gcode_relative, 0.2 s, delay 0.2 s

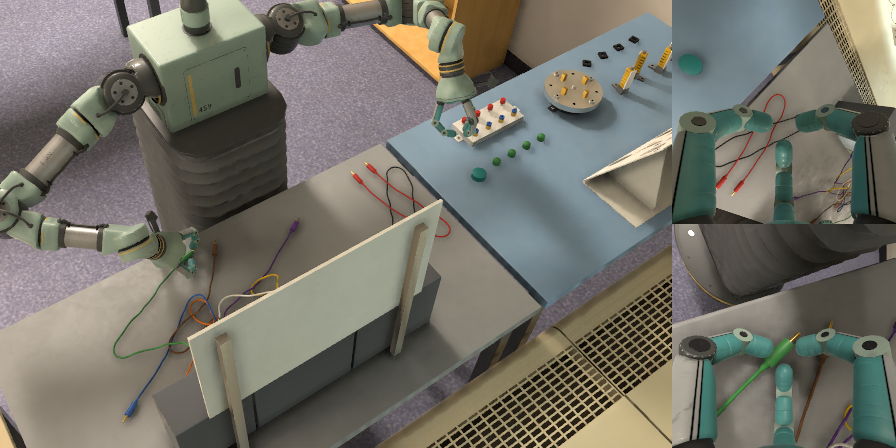R 285 -215 858, -17 55 -82, 70 65 29, 26, tips 0 -20 132, 18 11 132, -18 11 133. L 490 448 1089, 55 -9 -83, 82 -12 56, 26, tips 0 21 133, 18 -10 133, -18 -11 133. Base. Camera 1300 -537 2317, -49 37 -79, 57 82 3

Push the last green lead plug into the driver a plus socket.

T1 G91 G1 X0.0 Y0.0 Z0.0 A0.0 B0.0 C0.0 S11.0
T1 M100 (thumb) 0.0 3.5 -0.5
T1 M100 (index) -3.0 -2.6 0.1
T1 M100 (middle) 3.1 -2.5 0.1
T2 G91 G1 X0.4 Y-0.2 Z-0.1 A0.0 B0.0 C0.0 S26.4
